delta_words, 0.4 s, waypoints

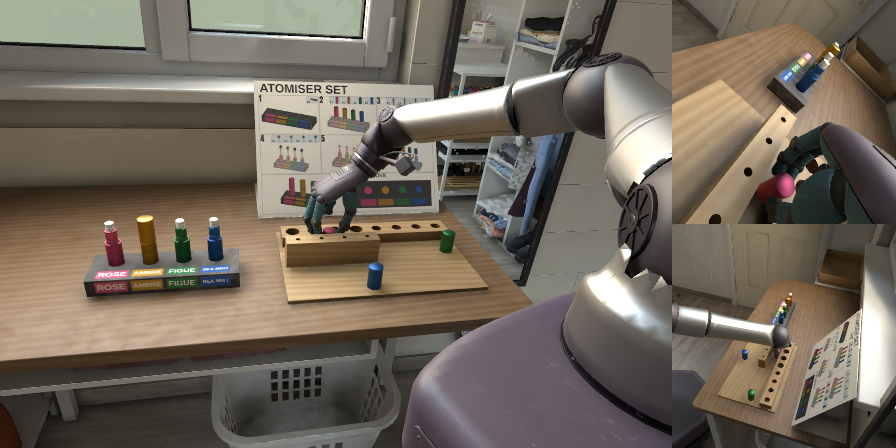R 17 435 772, -4 100 -2, -94 -5 -32, 20, tips 15 29 124, 24 64 125, 6 64 125, -10 41 66, -22 39 59. Camera 479, 3 47 88, 100 -7 0

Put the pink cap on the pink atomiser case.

R up 25 close 18t500511497i499493498m500493498r500500495l501501496
